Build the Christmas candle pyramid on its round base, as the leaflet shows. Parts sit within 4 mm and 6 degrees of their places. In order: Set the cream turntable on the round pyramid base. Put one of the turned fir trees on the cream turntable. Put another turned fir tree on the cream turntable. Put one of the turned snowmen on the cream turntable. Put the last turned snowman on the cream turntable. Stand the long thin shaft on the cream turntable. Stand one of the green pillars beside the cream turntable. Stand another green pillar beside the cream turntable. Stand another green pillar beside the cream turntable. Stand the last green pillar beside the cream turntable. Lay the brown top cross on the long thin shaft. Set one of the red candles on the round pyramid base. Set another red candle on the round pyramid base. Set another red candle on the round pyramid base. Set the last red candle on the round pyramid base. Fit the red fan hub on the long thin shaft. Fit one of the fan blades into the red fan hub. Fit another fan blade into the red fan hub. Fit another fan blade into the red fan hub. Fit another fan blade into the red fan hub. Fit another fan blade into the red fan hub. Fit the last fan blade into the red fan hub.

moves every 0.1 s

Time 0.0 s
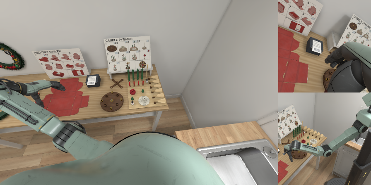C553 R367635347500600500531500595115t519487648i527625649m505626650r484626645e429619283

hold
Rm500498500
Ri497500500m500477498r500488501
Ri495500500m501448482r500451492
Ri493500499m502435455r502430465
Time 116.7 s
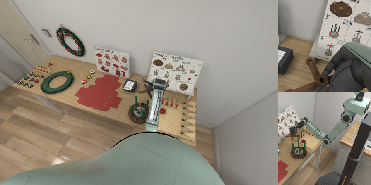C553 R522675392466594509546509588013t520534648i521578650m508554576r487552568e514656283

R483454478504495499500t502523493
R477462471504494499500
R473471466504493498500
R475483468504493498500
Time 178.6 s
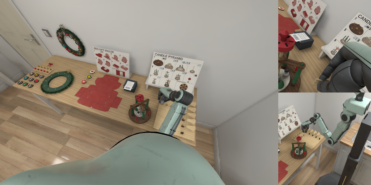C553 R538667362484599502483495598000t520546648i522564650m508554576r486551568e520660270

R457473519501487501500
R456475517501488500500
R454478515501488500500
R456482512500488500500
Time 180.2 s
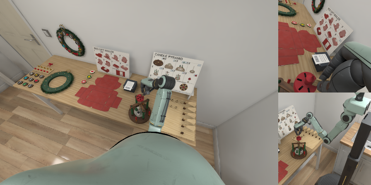C553 R510658371484599498455494589000t520546648i522564650m508554576r486551568e517656283

R500502500
R500502500
hold
hold
hold
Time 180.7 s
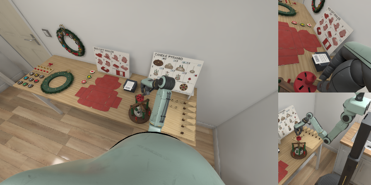C553 R510659371484599498455494589000t520546648i522564650m508554576r486551568e517656282

R500502501498500500500
R500504501497499500500
R500506501497499500500
R500506501497500499500
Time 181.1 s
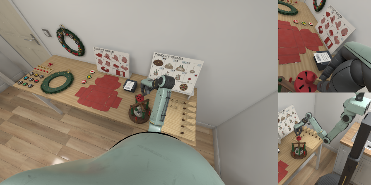C553 R510660371484599495454497589000t520546648i522564650m508554576r486551568e517656284

hold
hold
hold
R499500499t501505499i501495499
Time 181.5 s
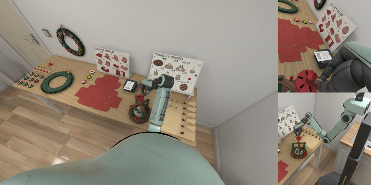C553 R510661372485599493454499589000t520546648i522564650m508554576r486551568e517656284

Rt500501500i500499500
Rt500499500i500501500
hold
Rt500499499i500501499
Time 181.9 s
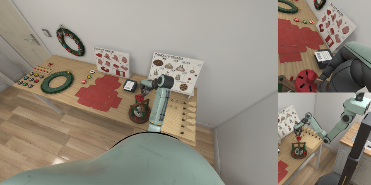C553 R510661371485599493454499589000t519545649i522566650m508554576r486551568e517656284

Rt500499500
Rt500495500i499505500m500500501r500500501
Rt500494500i499507500m500500502r500498505
Rt500496500m500499508r500499506
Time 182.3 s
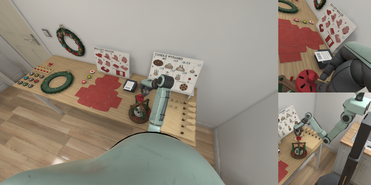C553 R510661371485599493454499589002t519541648i522570650m508554577r486551569e517656284

R500499500m500499505r501499506
R500493500m500499509r501499506
R500486500r501499505
R500481500m499500506r500499504
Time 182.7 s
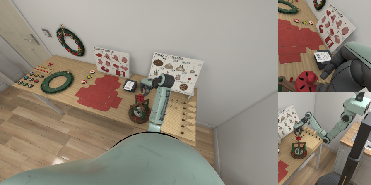C553 R510658371485599493455499589005t519539648i521573650m508552586r487549577e517655285

R501480499
R507487497500502500500m500500502
R516498493500505501500t500498500i499502500
R527509488500508501500
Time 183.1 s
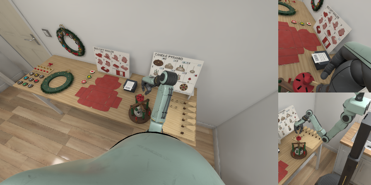C553 R514653370484599494458499591005t519539648i521574650m508552589r487548579e519654287

R536518484500510501500
R540524482500512501500
R541526481500513500500
R541527481500513500500
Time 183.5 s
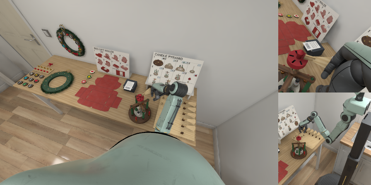C553 R530662362482598497474498597007t519537648i521575650m508552590r487548579e520658275

R540528481500513500500
R540528482500512500500
R540528482500512500500
R540528482500513499500
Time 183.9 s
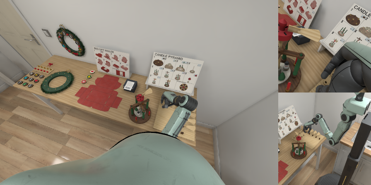C553 R548675354480598501493497600007t519537648i521575650m508552590r487548579e520661264

R540529482501513499500
R539529482501512500500
R539528482500512500500
R540529482500513499500
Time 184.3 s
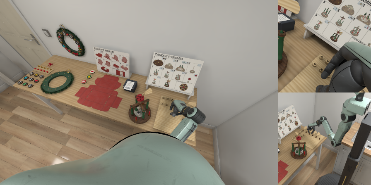C553 R565687346480598506512496599007t519537648i521575650m508552590r487548579e518662258

R540529482500513499500
R539529482500513500500
R539529483500513499500
R539529483501512499500
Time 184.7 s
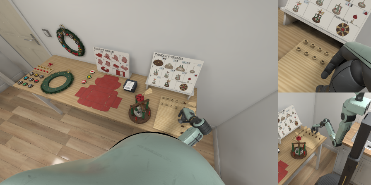C553 R583700339481598510532496595007t519537648i521575650m508552590r487548579e519662255

R538528483501512499500
R532524486500511499500
R524518490500508499500
R514509495500504499500
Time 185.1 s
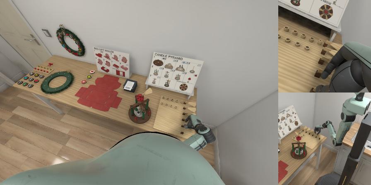C553 R597711332483597514546495589008t519537648i521575650m508552590r487548579e521662255

hold
hold
R499500500
R499501500
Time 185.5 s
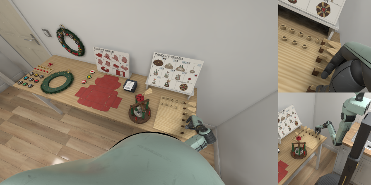C553 R598711332484598514547495588008t519537648i521575650m508552590r487548579e522662255

R500508499
R499515498t500501500i500499500
R499516499t500504500i500496500
R500513500500501500500
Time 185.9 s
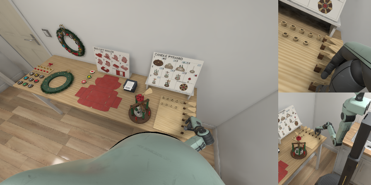C553 R598716331484598514547495588006t519538648i521574650m508552590r487548579e521662254

R500508500t500504500i500496500
Rt500504500i500496500
Ri500496500
Rt500504500i500496500
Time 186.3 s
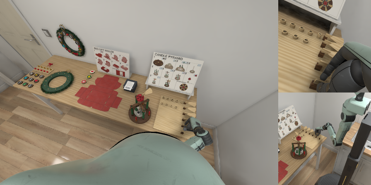C553 R598718331484598514547495588000t519543648i522569650m508552590r487548579e521662254

Rt500504500i501495500
Ri501495500
Rt500499500
R500499500t500503499i500496499m500500499
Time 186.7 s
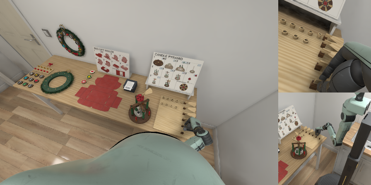C553 R598718331484598514547495588000t519545649i522565651m508552590r487548579e521662254

R500495500t501508497i501494497m500500496r500500497
R500490500t501511496i501492496
R500487500m500500496r500500496
R500488500i501491497m500500496r500500497
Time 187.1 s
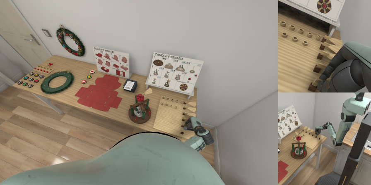C553 R598715331484598514548495588000t519547648i522565650m508552586r487549576e521662254

R500493500t501509498m500500496r500500497
R500498500m500500496r500500497
Ri502490497m500500496r500501497
hold
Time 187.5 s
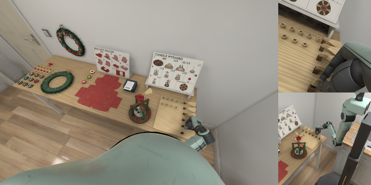C553 R598713331484598514547495588000t519547648i522565650m508553580r487549572e521662254

R498499501m500500497r500501497
R491492504t502509497m500501497r500501497
R481485507
R471478510500501499500
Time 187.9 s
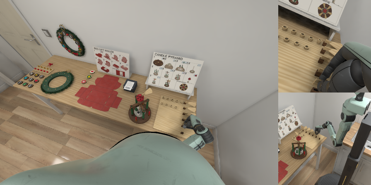C553 R593709333484598514548495588000t520547648i523565650m508553577r487550569e518663253

R464473513m500501499r500502498
R461471514499501500500
R461471514499501500500
R461471514500501500500
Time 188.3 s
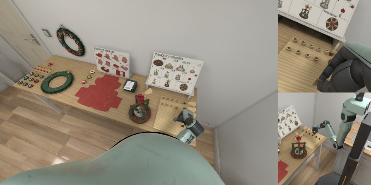C553 R577697339486598513549495587000t520547648i523565650m508554576r487552567e510664250

R461471515500501500500
R461471515500501500500
R461471514500501500500
R460471514500501500500
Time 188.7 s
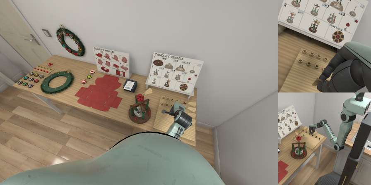C553 R560684345487598514551495586000t520547648i523565650m508554576r487552567e507664248

R461471515500501500500
R461472515500501501500
R460472515500501501500
R460473515500501500500
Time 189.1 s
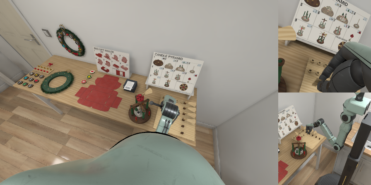C553 R542671352488598514553495584000t520547648i523565650m508554576r487552567e507664250

R460473515500501500500
R459474515499501500500
R459474515499501500500
R460478515500501500500
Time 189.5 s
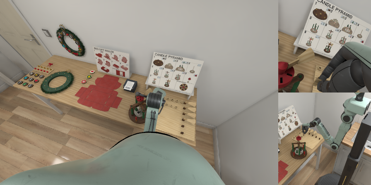C553 R524660358490599513555494583000t520547648i523565650m508554576r487552567e507663260

R462483514500501500500
R471494510
R482502507
R493504503
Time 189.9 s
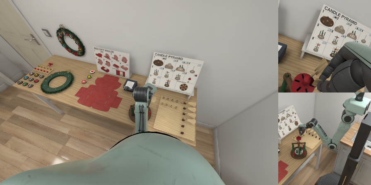C553 R512656363490599513556494583000t520547648i523565650m508554576r487552567e505662266

hold
hold
hold
hold
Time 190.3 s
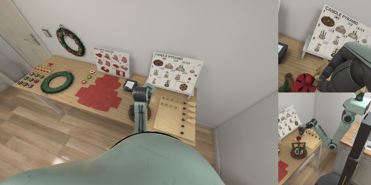C553 R511657363490599513556494583000t520547648i523565650m508554576r487552567e505662266

R501501501498500502500
R503502501497500503500
R503502501498500502500
R501502501
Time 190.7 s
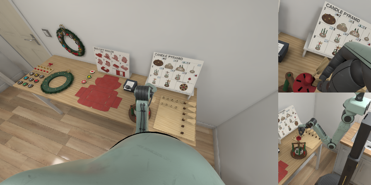C553 R512657364487599511556498583000t520547648i523565650m508554576r487552567e505661268

R500502500t503509497
R500502499
R500503499
R500503500
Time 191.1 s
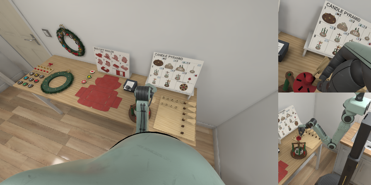C553 R512658364487599511556498583000t520547648i523565650m508554576r487552567e505662267

hold
hold
hold
R500503500499500501500
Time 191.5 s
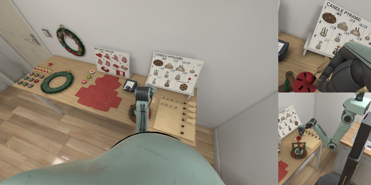C553 R512659364487599511556499583000t520547648i523565650m508554576r487552567e505662267

R500505500499499502500
R501506501499498502500
R501505501499498501500
R501503502499494500500
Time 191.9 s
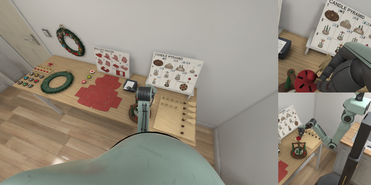C553 R512661364484598508553501585000t520547648i523565650m508554576r487552567e506662266

R501501503500489500500
R501500504501485500500
R501500505501483500500
R500500505501483499500
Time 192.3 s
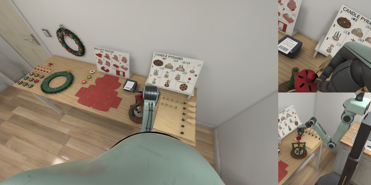C553 R512661366483598505532501595000t520547648i523565650m508554576r487552567e508661268

R500500504501482499500
R499500504502482499500
R499500504502483499500
R499499504502483500500
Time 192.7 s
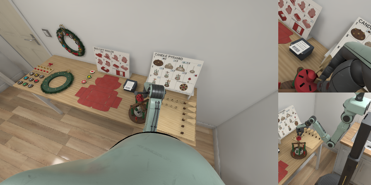C553 R512661367484599503505498600000t520547648i523565650m508554576r487552567e510661270

R499499504501483500500
R499500505501483500500
R499500506501482500500
R498500505500482500500
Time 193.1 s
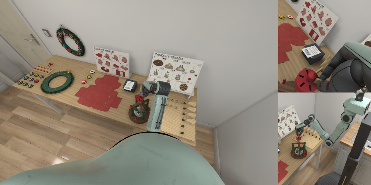C553 R511661369484599500478496598000t520547648i523565650m508554576r487552567e513659275

R498500505500483500500
R498500505500483501500
R498500504500483500500
R498500504500485500500
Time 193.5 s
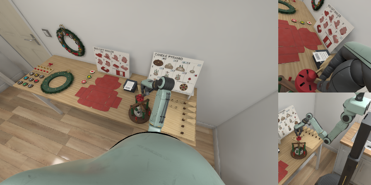C553 R510661371485599496454496589000t520547648i523565650m508554576r487552567e516657282

R498500503499488500500
R498500502500494500500
R499500500
hold
